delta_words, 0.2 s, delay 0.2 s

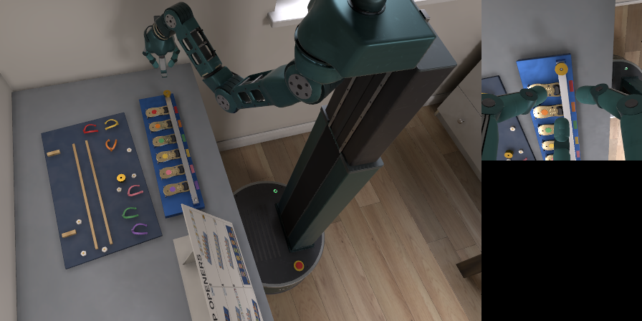R -180 944 881, 0 100 0, 94 0 -34, 38, tips 0 -27 152, 23 13 152, -24 14 153. Base. Camera 1135, 7 87 49, 100 -9 0

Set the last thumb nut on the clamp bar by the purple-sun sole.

R left 10 down 3 near 27 ccw 2t500500500i500500499m500500500 B500500500
